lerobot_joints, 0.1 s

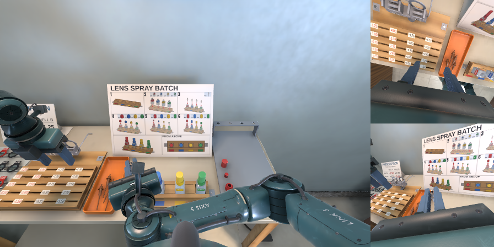R joints 50 1 -96 108 -24 -86 82, 400 155 968, 89 38 -26, 40 -92 1, 10. L joints 32 67 -26 112 71 -100 -148, 415 377 963, 11 1 -99, 2 -100 -1, 60. Torso joints 425. Base. Head 0 40. Camera 114 0 1362, 76 0 -64, 0 -100 0
{"right_j1.pos": 50.4, "right_j2.pos": 1.2, "right_j3.pos": -95.9, "right_j4.pos": 108.4, "right_j5.pos": -24.1, "right_j6.pos": -85.7, "right_j7.pos": 81.6, "right_grip.pos": 9, "left_j1.pos": 31.9, "left_j2.pos": 66.8, "left_j3.pos": -25.7, "left_j4.pos": 111.9, "left_j5.pos": 71.0, "left_j6.pos": -99.7, "left_j7.pos": -148.5, "left_grip.pos": 55, "t1.pos": 424.9, "forward.pos": 0.0, "left.pos": 0.0, "turn_left.pos": 0.0, "pan.pos": 0.1, "tilt.pos": 40.1}

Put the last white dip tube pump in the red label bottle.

{"right_j1.pos": 49.4, "right_j2.pos": 0.9, "right_j3.pos": -96.6, "right_j4.pos": 107.1, "right_j5.pos": -25.3, "right_j6.pos": -85.0, "right_j7.pos": 82.4, "right_grip.pos": 0, "left_j1.pos": 31.9, "left_j2.pos": 66.8, "left_j3.pos": -25.6, "left_j4.pos": 111.9, "left_j5.pos": 71.0, "left_j6.pos": -99.7, "left_j7.pos": -148.5, "left_grip.pos": 55, "t1.pos": 424.9, "forward.pos": -0.2, "left.pos": -0.2, "turn_left.pos": 0.0, "pan.pos": 0.0, "tilt.pos": 40.1}
